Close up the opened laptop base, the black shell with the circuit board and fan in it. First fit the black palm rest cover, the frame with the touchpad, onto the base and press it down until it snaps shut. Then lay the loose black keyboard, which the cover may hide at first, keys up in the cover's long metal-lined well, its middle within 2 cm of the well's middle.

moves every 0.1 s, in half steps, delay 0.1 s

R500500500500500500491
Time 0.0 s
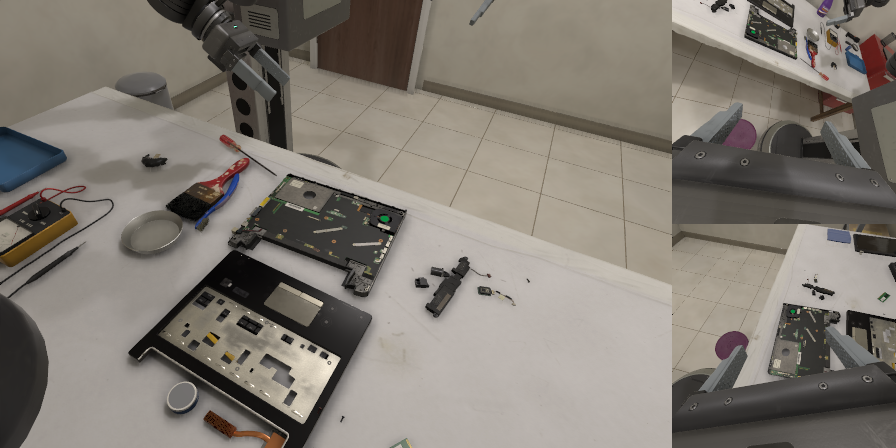C544 R477574411575563480491479403110e370510450 L571562505443562447420470552110e603537603

R500502494
R501508486502502502500
R503516468504506502500
R504526450506510504500
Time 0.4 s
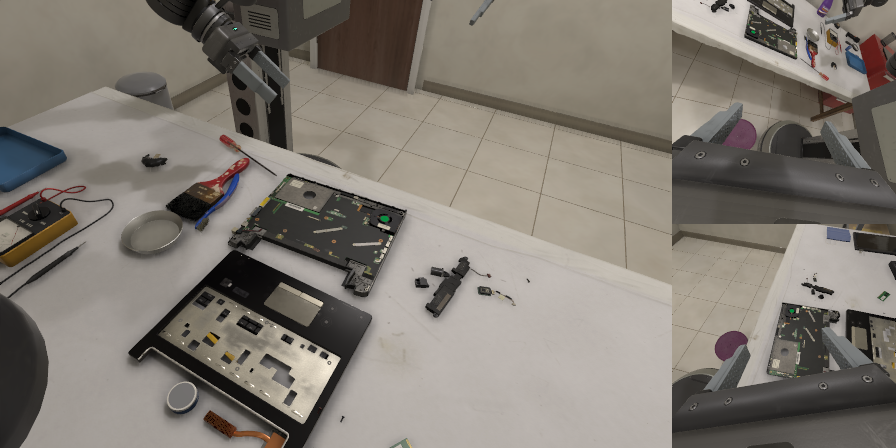C544 R477575408574564479489481402101e371510448 L571562505443562446420470552110e603537603

R503538430506512506500
R504546414508514508500
R504550404510516508500
R504552402510518508500
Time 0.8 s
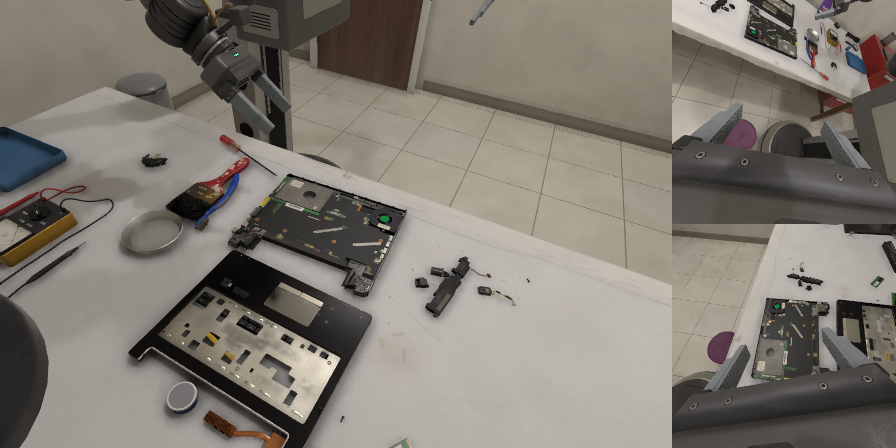C544 R478582395570567477483485403101e375512440 L571562505443562446420470551110e603537603

R504552400510518508500
R504552400508518508500
R506552402508518510500
R506552402510518510500
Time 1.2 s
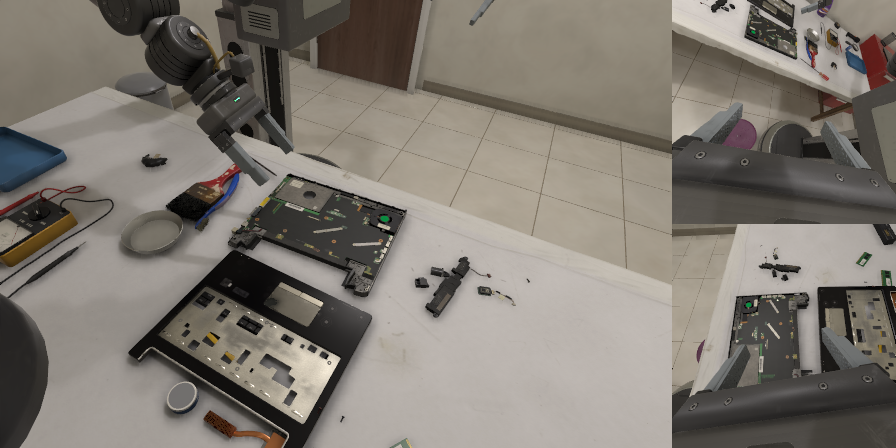C544 R479593375564572474472491404101e384518427 L571562505443562446420470551110e603537603

R506552400510518508500
R504552400510518508500
R504552404508516508500
R504552408508516508500
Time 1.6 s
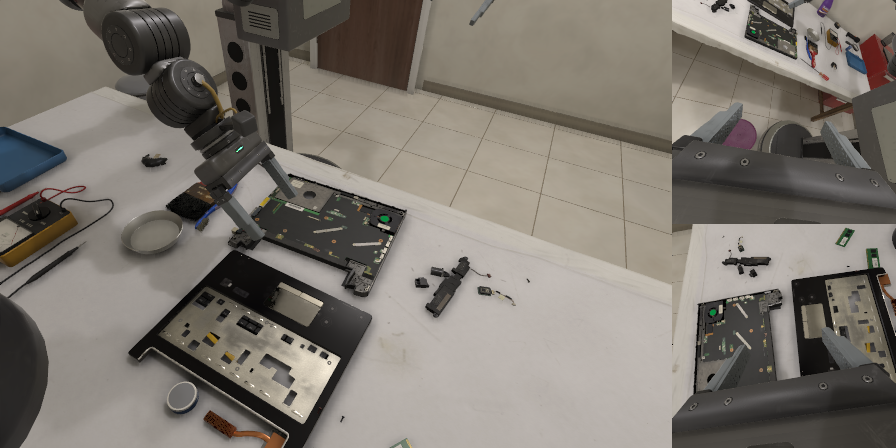C544 R480603356557578473462496408101e394527415 L572562505443562446420470551110e603537603

R507552422506514508500
R507552438506512506500
R510548458504508504500
R509544474
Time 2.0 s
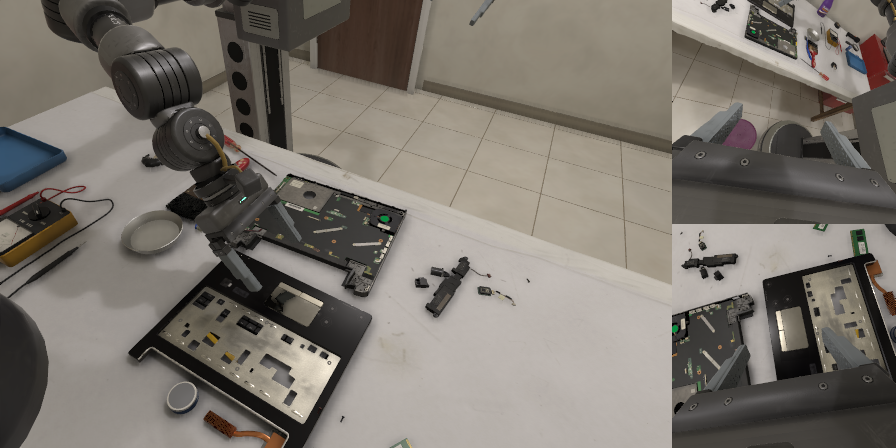C544 R481615340551582473454500411101e407542406 L572562505443562447420470551110e603537603

R507532488
R506520494
R504510498
R502506500
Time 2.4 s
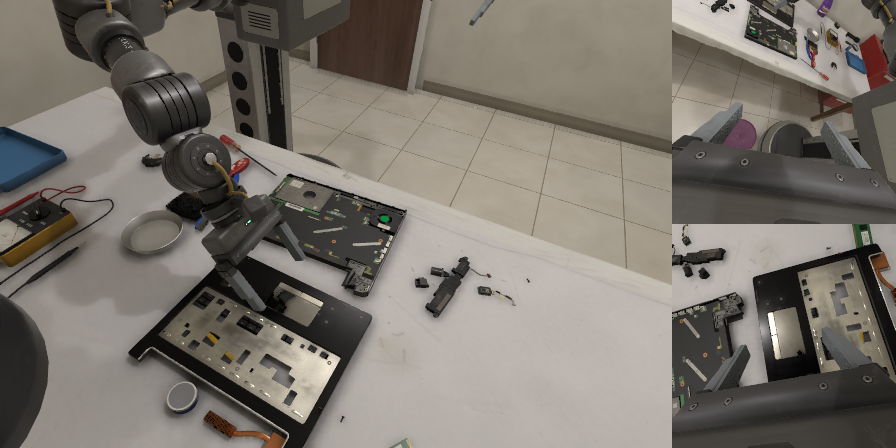C544 R483620338550582473453499412101e410546405 L571562505443562447420470552110e603537603

R500502500
hold
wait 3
R502506498
R504516498
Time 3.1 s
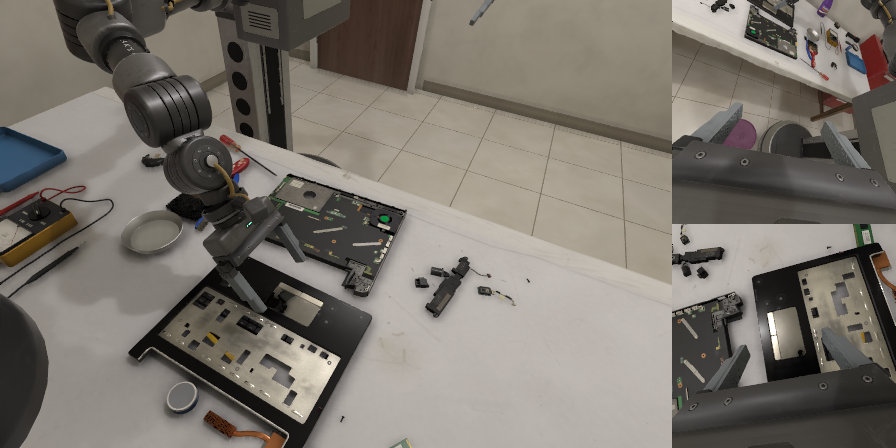C544 R483621338550582472453499412101e410546404 L571562505443562447420470552110e603537603

R508526496
R508530496498500500500
R506528496
R504524498
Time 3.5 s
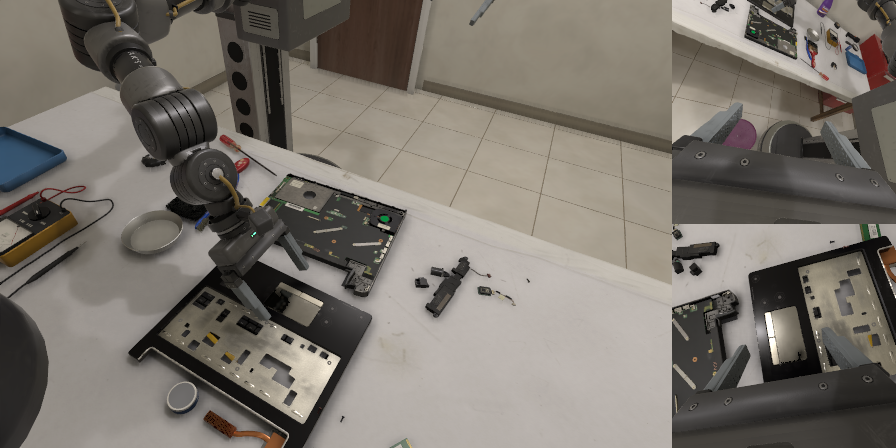C544 R484626338550582472453499412101e412549404 L572562505443562447420470552110e603537603

R504516498
R502512498
R502506498
hold
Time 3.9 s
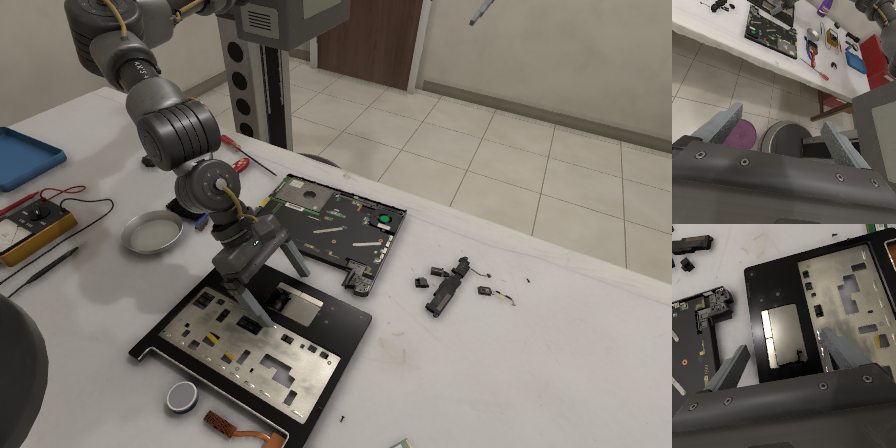C544 R485629337550582472453499412101e413551403 L572562505443562447420470552110e603537603

hold
R500500502500500500460
R500500502500500500460
R500500500500500500460
R500498500500500500460
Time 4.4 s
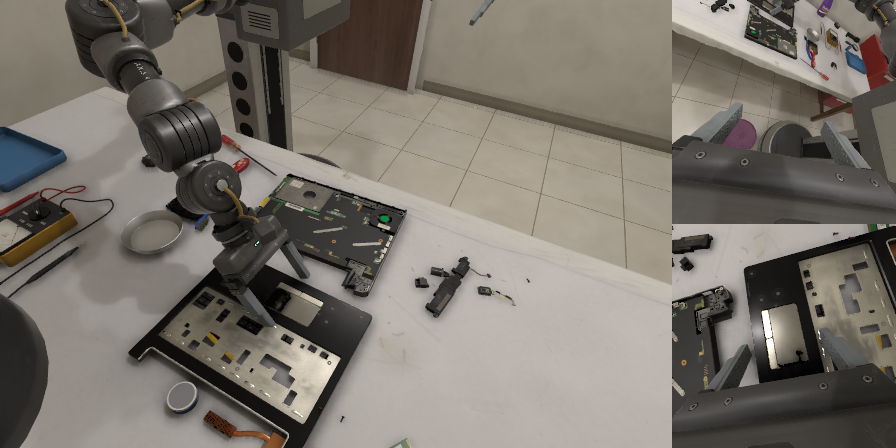C544 R485629337550582472453498412088e413551403 L571562505443562447420470552110e603537603

R500498500500500500490
R500498500500500500490
R500498500500500500490
hold
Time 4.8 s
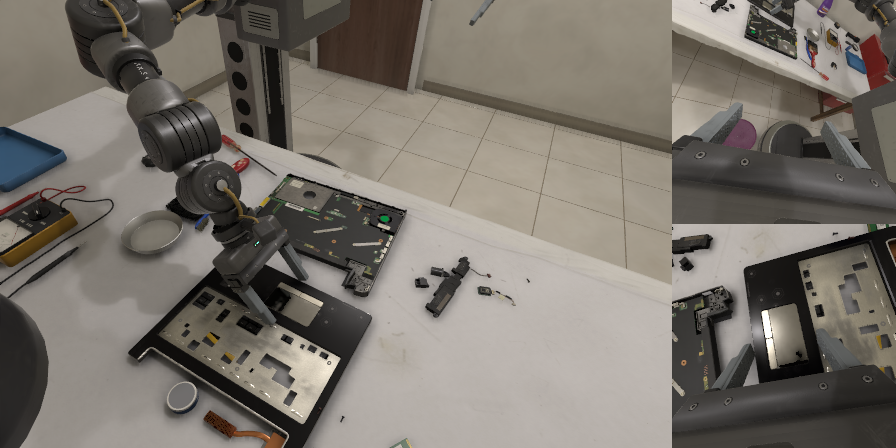C544 R485629337550582472453499412087e413551403 L572562505443562447420470552110e603537603

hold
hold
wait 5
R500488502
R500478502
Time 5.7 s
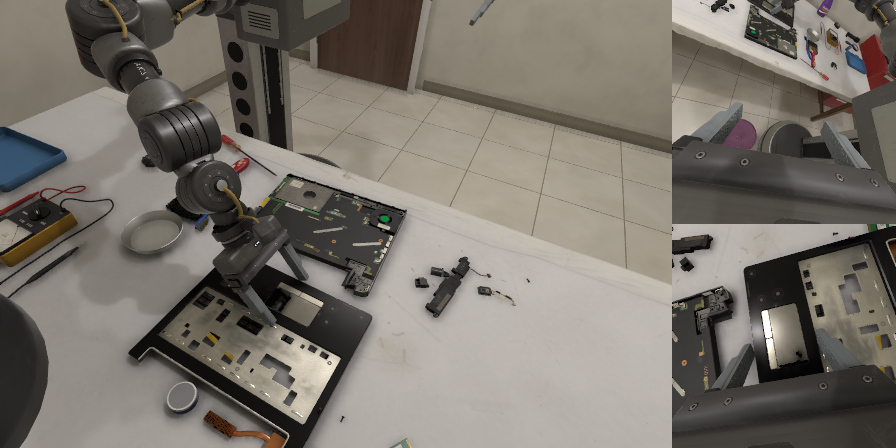C544 R485629337550582472453499412087e413551403 L572562505443562447420470552110e603537603

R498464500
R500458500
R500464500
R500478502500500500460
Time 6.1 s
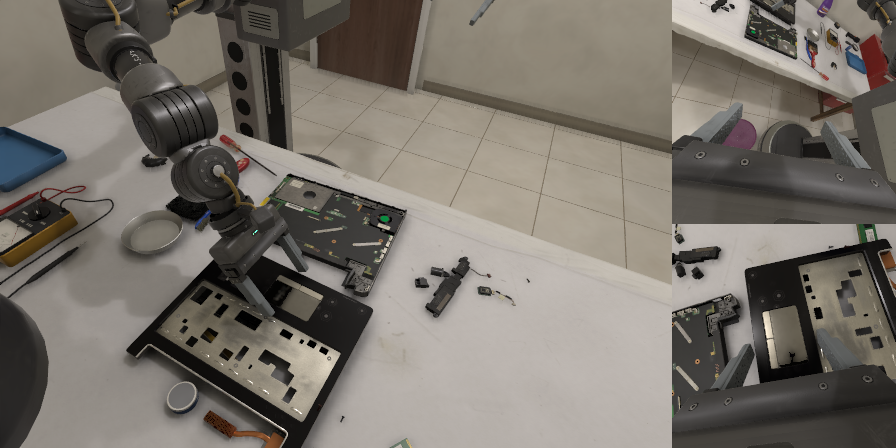C544 R485621337550582472453499412088e412549404 L571562505443562447420470552110e603537603

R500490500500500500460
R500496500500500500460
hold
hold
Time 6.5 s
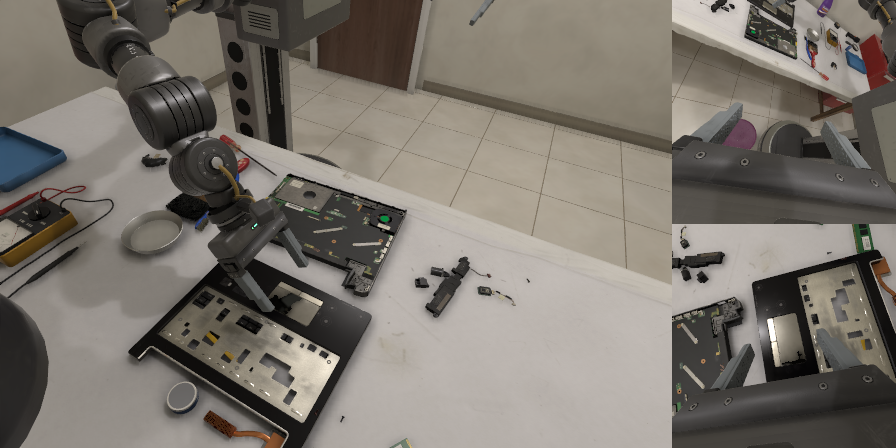C544 R485620337550582472453499412088e412548404 L571562505443562447420470552110e603537603

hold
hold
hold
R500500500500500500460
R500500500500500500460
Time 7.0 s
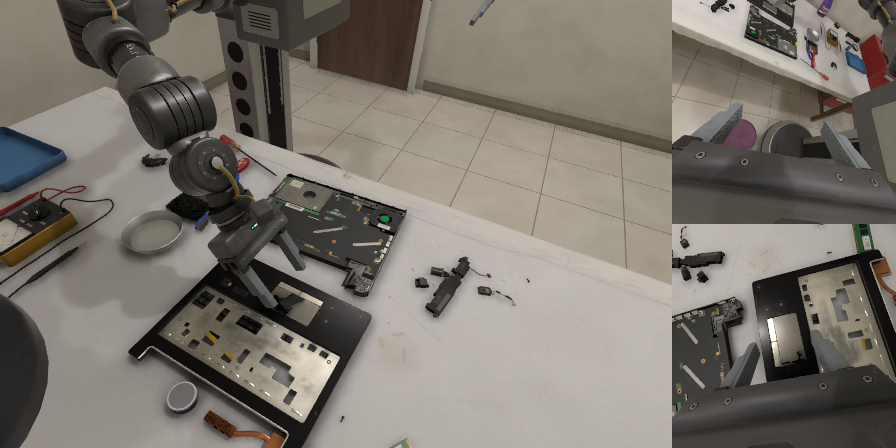C544 R485620337550582472453499412058e412548404 L571562505443562447420470552110e603537603

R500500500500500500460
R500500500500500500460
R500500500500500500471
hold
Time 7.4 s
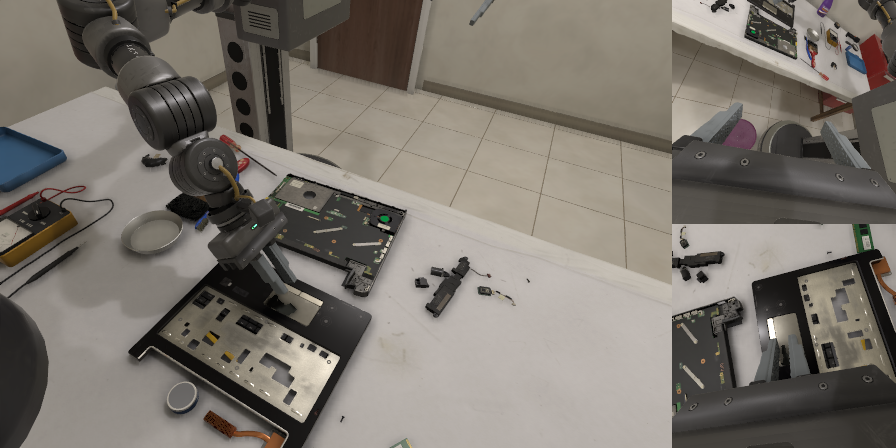C544 R485620337550582472453499412000e412548404 L571562505443562447420470552110e603537603

hold
R500498502500500500540
R500498502500500500540
R500500500500500500540
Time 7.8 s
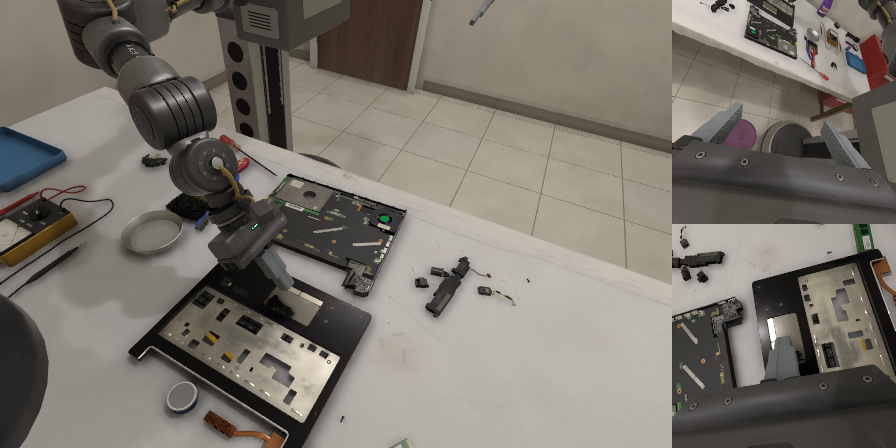C544 R485620337550582472453499412000e412548404 L572562505443562447420470552110e603537603

R500500500500500500540
R500500500500500500540
R500498500500500500540
R500500500500500500540
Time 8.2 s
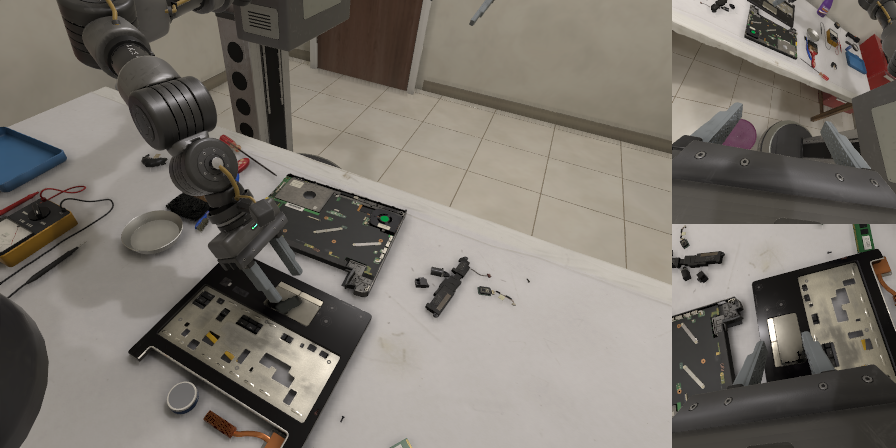C544 R485620337550582472453499412057e412548404 L572562505443562447420470552110e603537603

R500500500500500500537
hold
hold
hold
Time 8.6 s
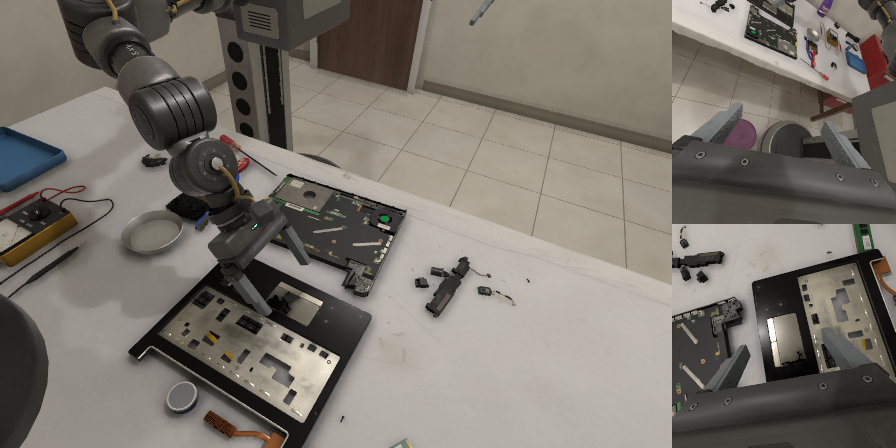C544 R485620337550582472453499412101e412548404 L572562505443562447420470552110e603537603

R500508502
R500518502
R498528502
R498530500
R498528500
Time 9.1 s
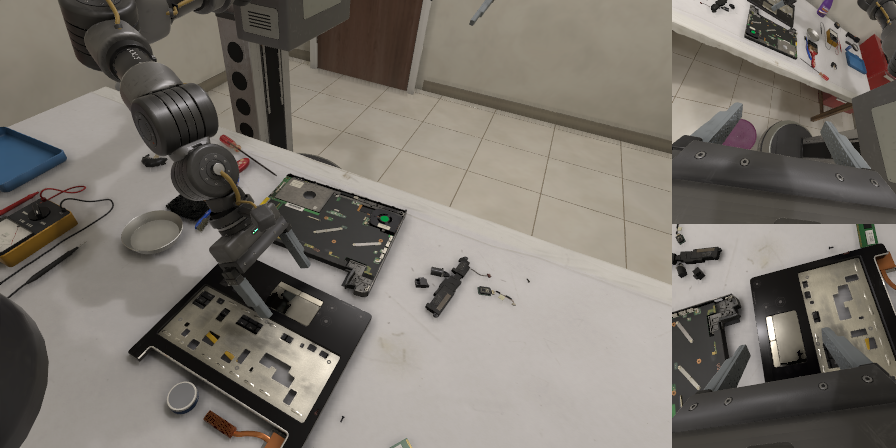C544 R485623337550582472453499412101e412549404 L572562505443562447420470552110e603537603

R500522500
R500516500
R500510500
R500506500
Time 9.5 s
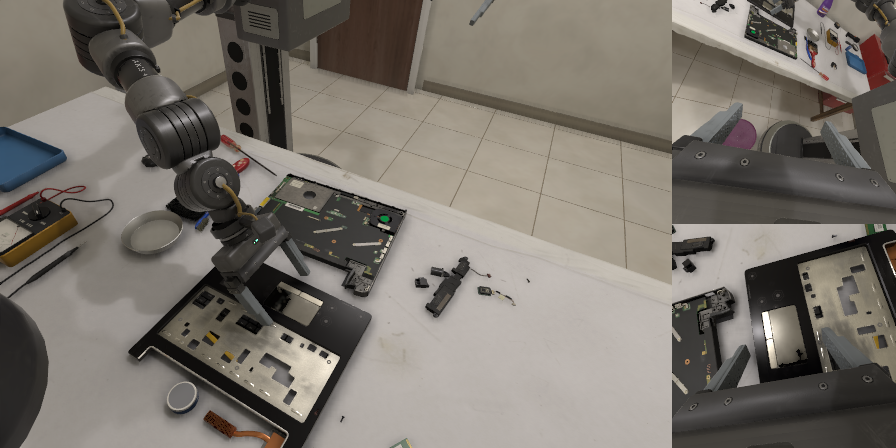C544 R485628337550582472453499412101e413551403 L572562505443562447420470552110e603537603

R500502500
hold
hold
R500500500500500500460
R500500500500500500460
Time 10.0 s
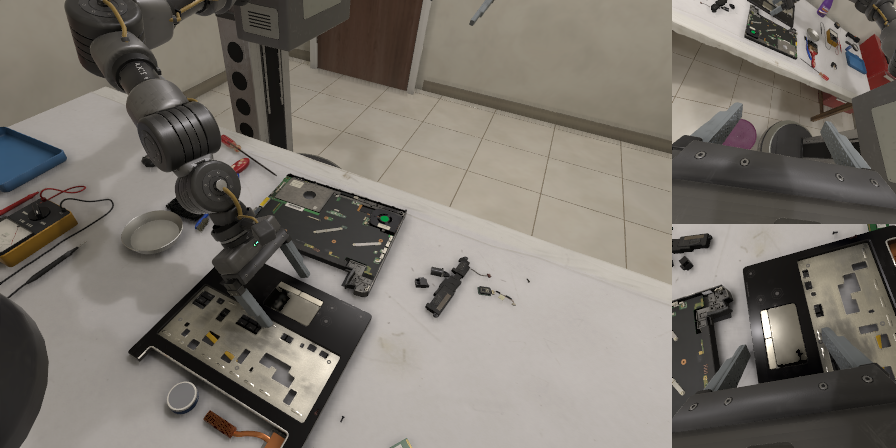C544 R484629337550582472453499412101e413551403 L572562505443562447420470552110e603537603

R500500502500500500460
R500498502500500500460
R500498500500500500490
R500498500500500500490
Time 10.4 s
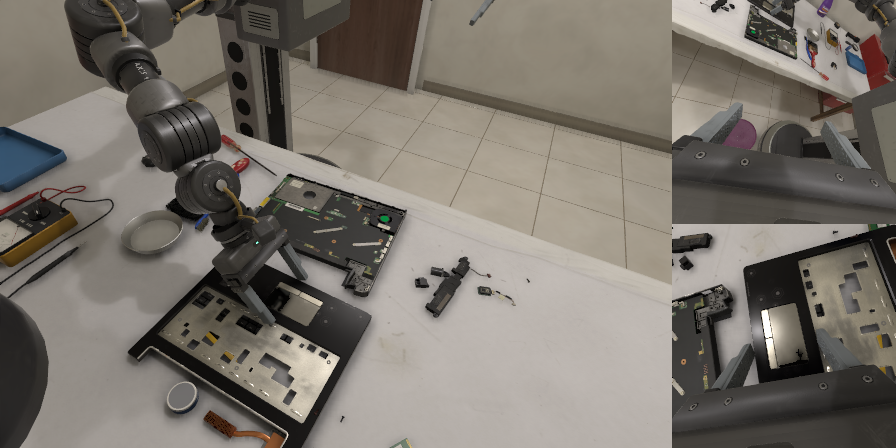C544 R484629337550582472453499412087e413551403 L572562505443562447420470552110e603537603

R500498500500500500490
hold
hold
hold
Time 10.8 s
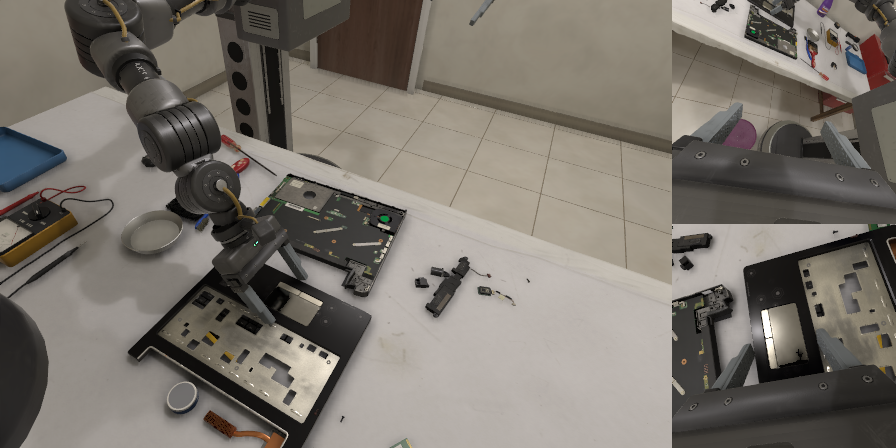C544 R484629337550582472453499412087e413551403 L572562505443562447420470552110e603537603

hold
R500490500
R500480500
R500466500
R500460502
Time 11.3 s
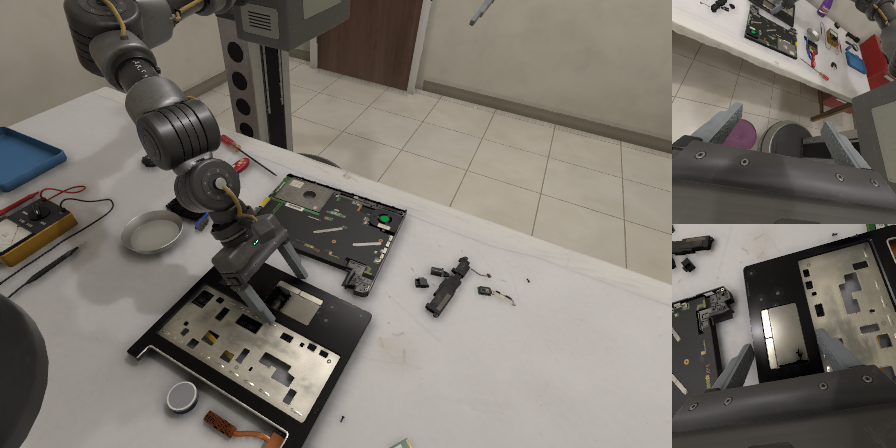C544 R484628337550582472453499412087e413551403 L572562505443562447420470552110e603537603

R500462500
R500474500
R500488500
hold
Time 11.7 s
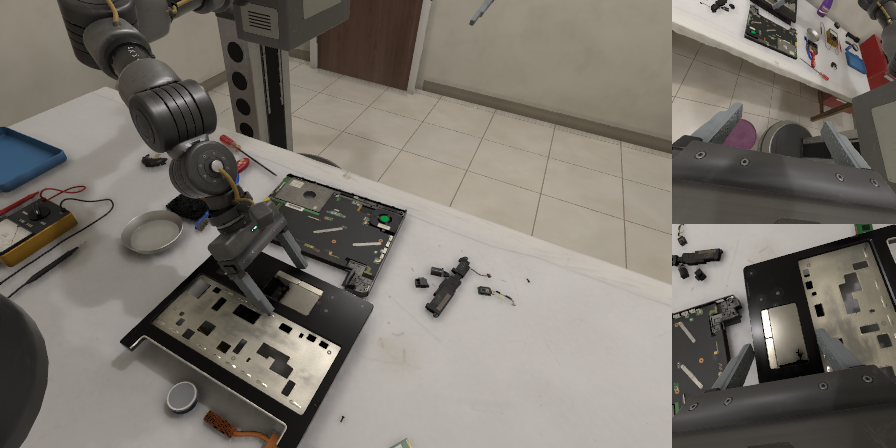C544 R484621337550582472453499412087e412548404 L572562505443562447420470552110e603537603

hold
R502498510
R507496524
R516494543
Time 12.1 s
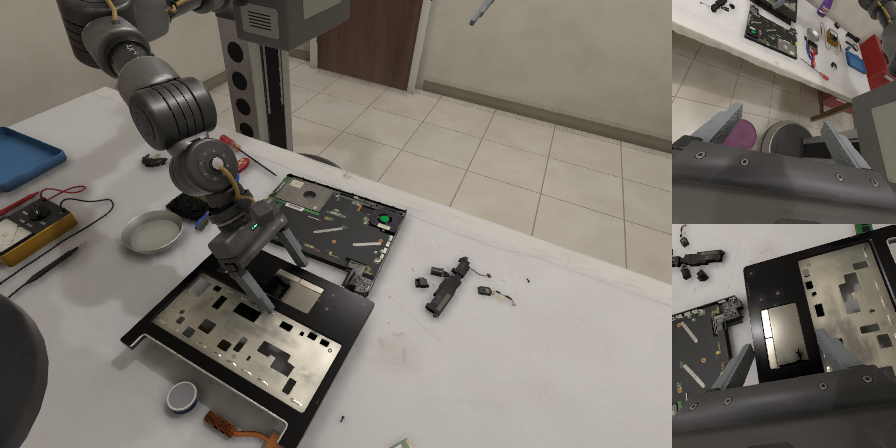C544 R485621338550582472453499412087e411548404 L572562505443562447420470552110e603537603

R523494563500498500500
R529494583500496500500
R534494597500496500500
R538496604500496500500
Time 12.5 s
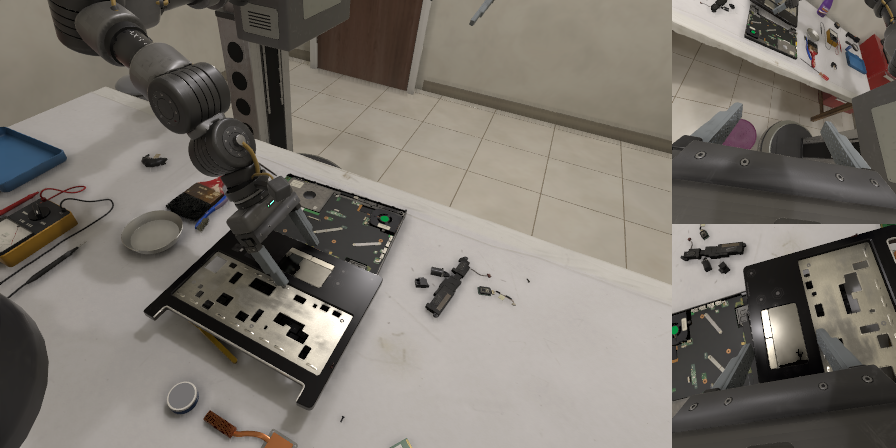C544 R490620354550582473454499411087e407542406 L571562505443562447420470552110e603537603

R539498608
R538498606500496500500
R538500604502494498500
R538500602
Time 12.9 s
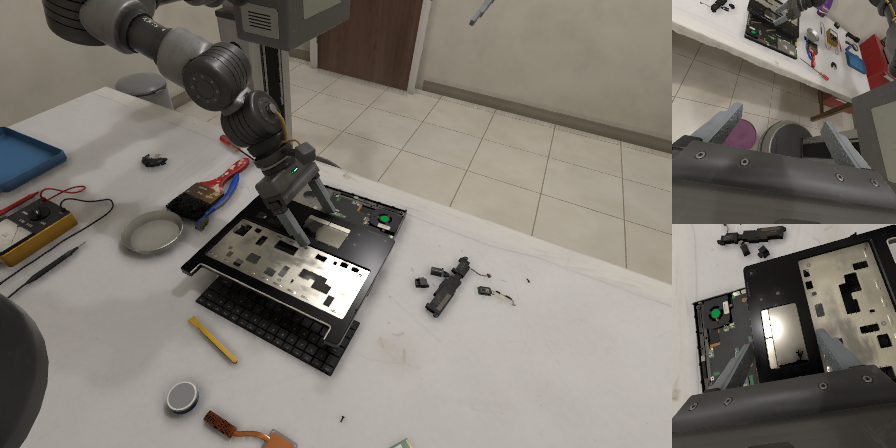C544 R498619375551582474456499410087e406540407 L572562505443562447420470552110e603537603

R536500599500496500500
R532500587
R527502573500496500500
R520510555
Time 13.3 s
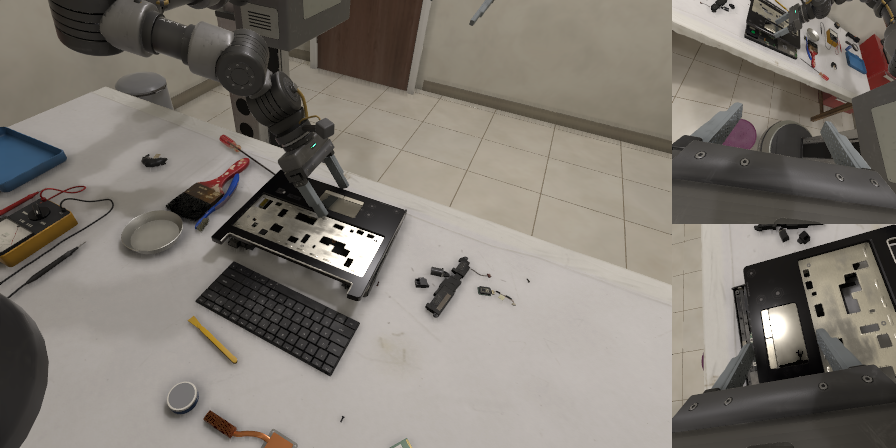C544 R504620392552582475458499409087e409545405 L572562505443562447420470552110e603537603

R514518541
R509518522
R502514510
R500508500
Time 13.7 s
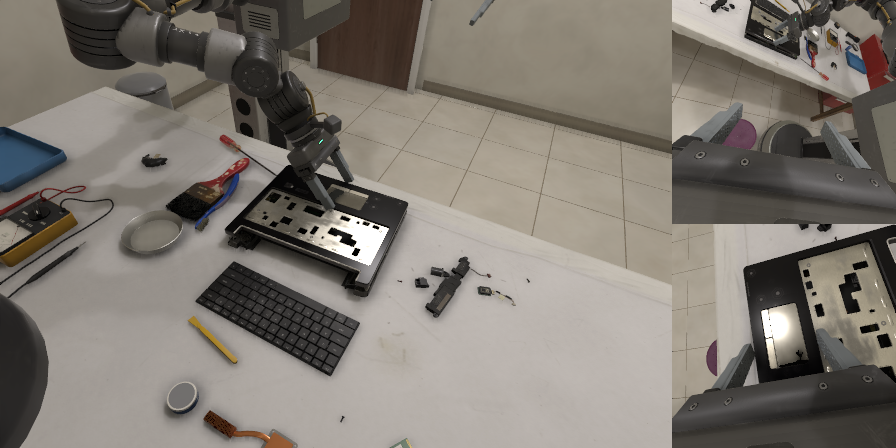C544 R506623398552582476459499409087e411548404 L572562505443562447420470552110e603537603

R498504500
hold
hold
hold
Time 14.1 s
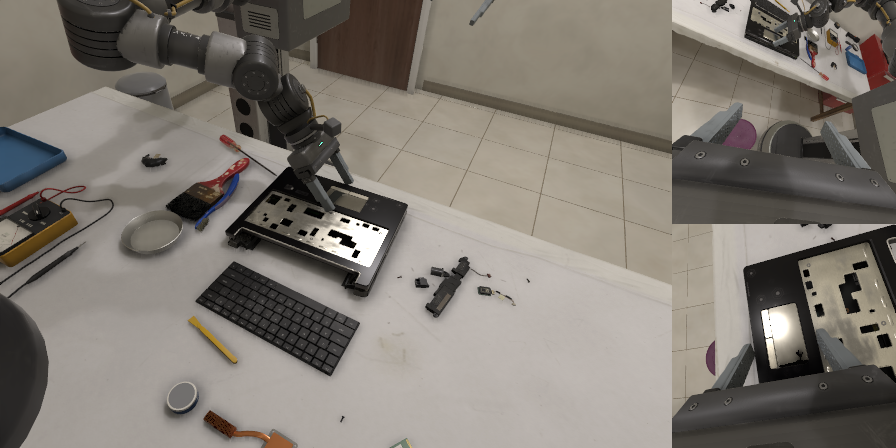C544 R506624398552582476459499409087e411548404 L572562505443562447420470552110e603537603

hold
R500504500500500500500
R500508498
R500510500
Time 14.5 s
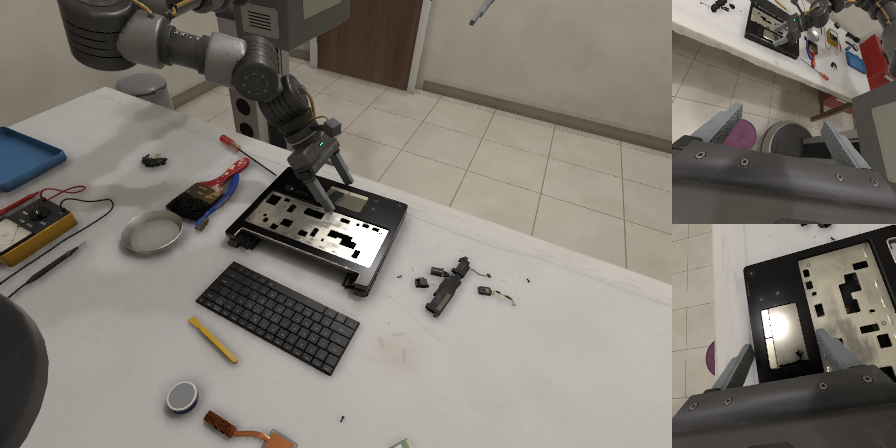C544 R506624398552582476459500409087e411548404 L572562505443562447420470552110e603537603

R500508500502500498500
R500508500
R498510500
R500516500504500498500 L500500500
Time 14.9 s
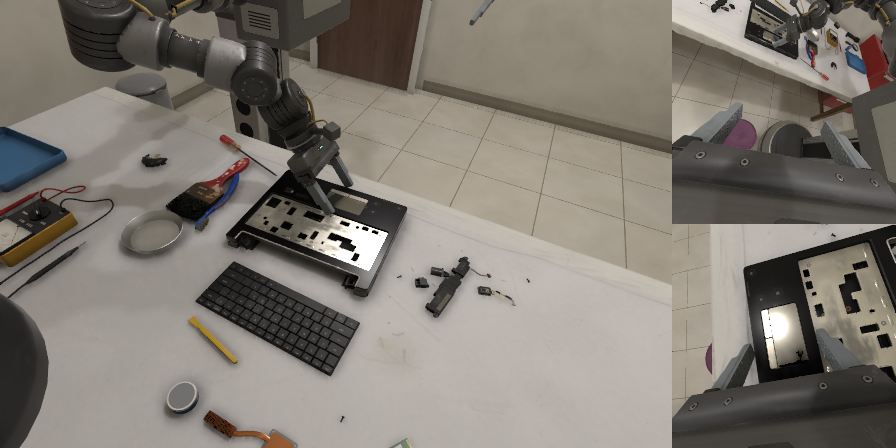C544 R506626398553581476459500409087e411549404 L571562505443562446420470552110e603537603

R500520500506500498500
R500522500508500500500
R500524500
hold
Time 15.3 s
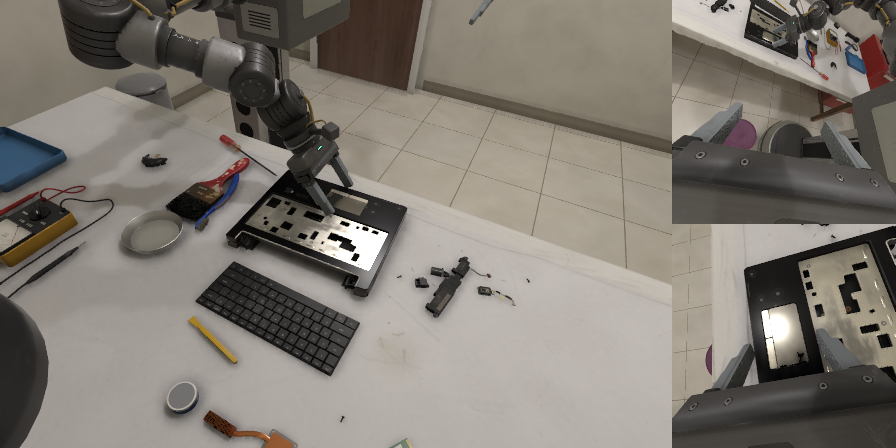C544 R506626398554581476459500409087e411548404 L571562506443562446420471552110e603537603

R500524500
R500518500
R500512500506500502500
R500506500504500502500
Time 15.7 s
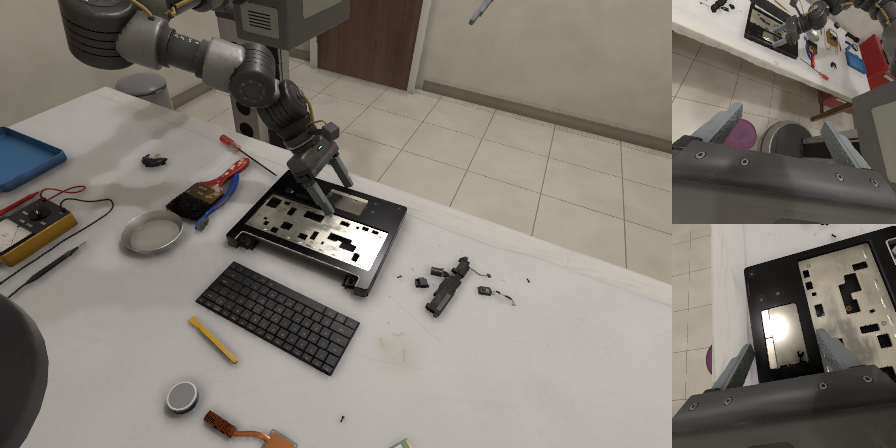C544 R506626398553581476459500409087e411548404 L571562506443562446420470552110e603537603

R500500500502500502500
R500494500500500502500
R500490500
hold
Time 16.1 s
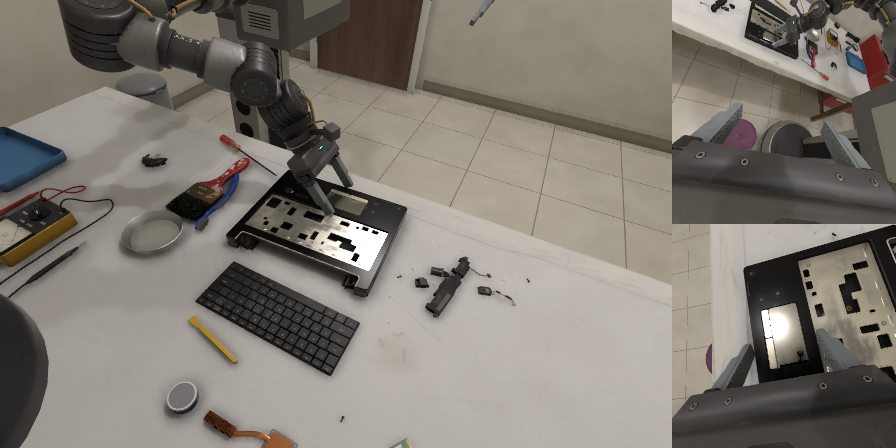C544 R506626398553582477459501409087e411549404 L572562505443562447420470551110e603537603

R500490500
hold
hold
hold
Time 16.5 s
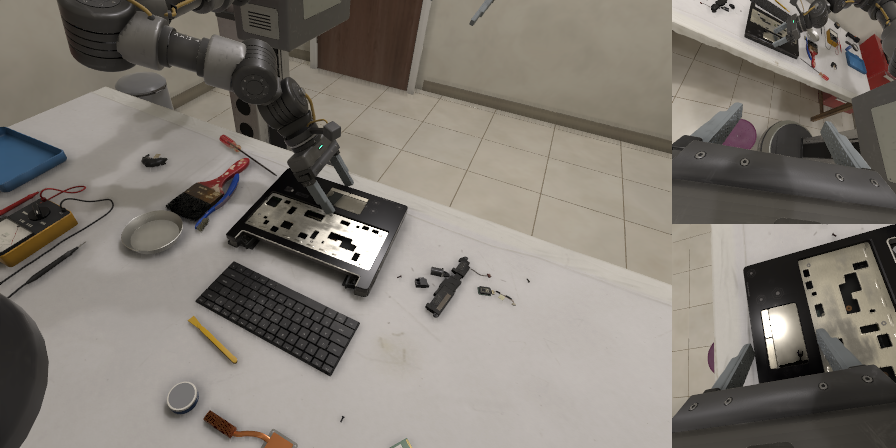C544 R506625398553582477459501409087e411548404 L572562505443562447420470552110e603537603

hold
hold
hold
hold
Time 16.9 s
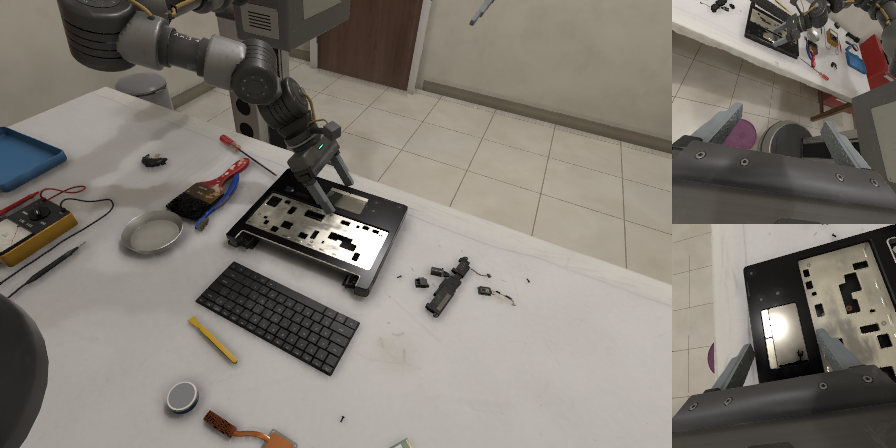C544 R506625398553582477459501409087e411548404 L572562505443562447420470552110e603537603

hold
hold
R498500500
R498506500498500500514
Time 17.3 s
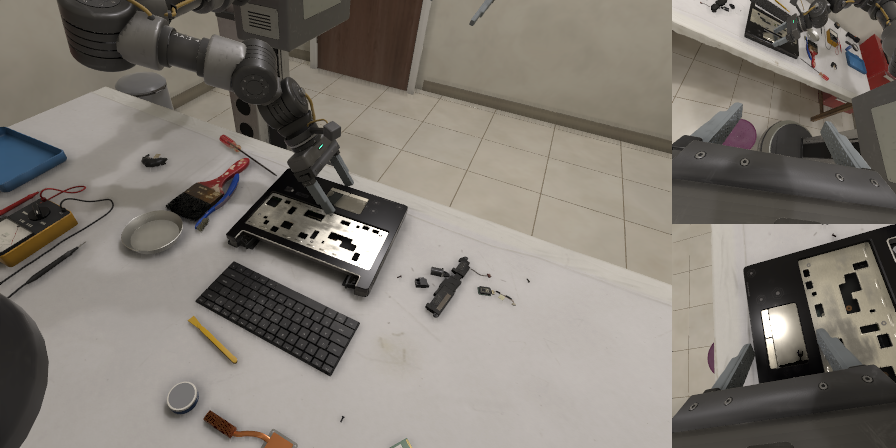C544 R506625398553582477459501409087e411548404 L572562505443562447420470552110e603537603

hold
hold
hold
hold
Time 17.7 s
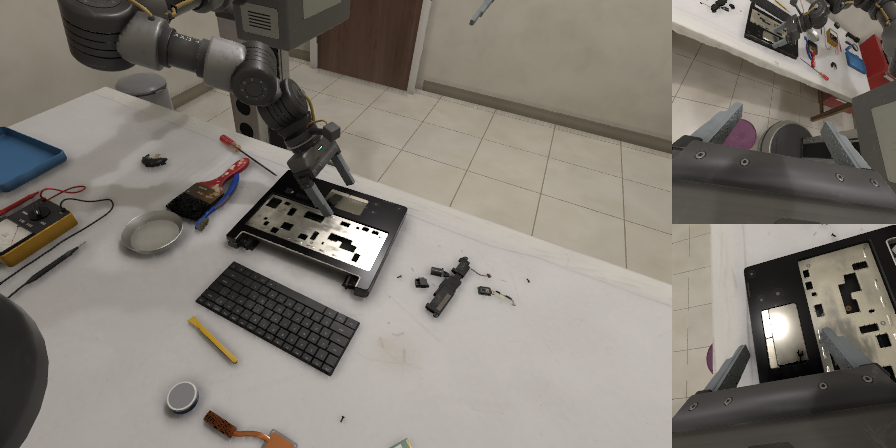C544 R506626398553582476459501409101e411548404 L572562505443562447420470552110e603537603

hold
hold
hold
hold
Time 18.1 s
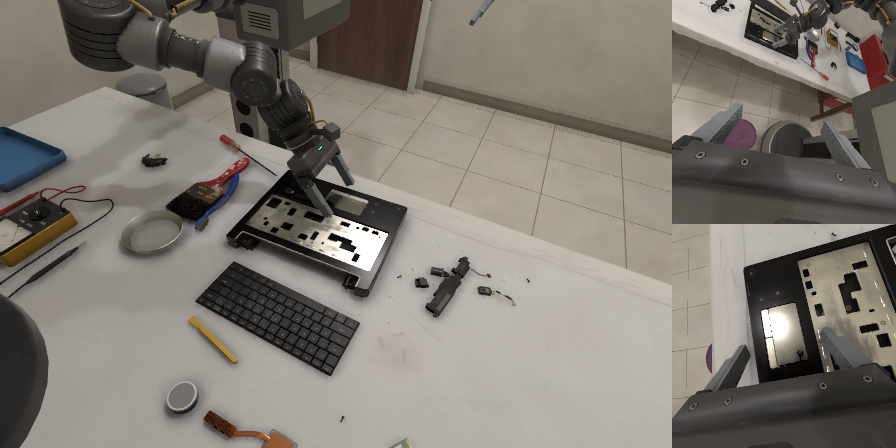C544 R506626398553582476459500409101e411549404 L572562505443562447420470552110e603537603

hold
hold
hold
hold
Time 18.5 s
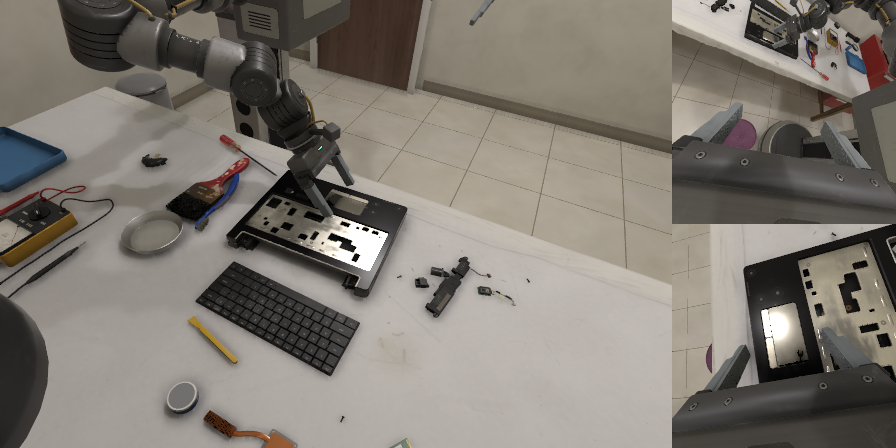C544 R506626398553582476459500409101e411549404 L572562505443562447420470552110e603537603

hold
hold
hold
hold
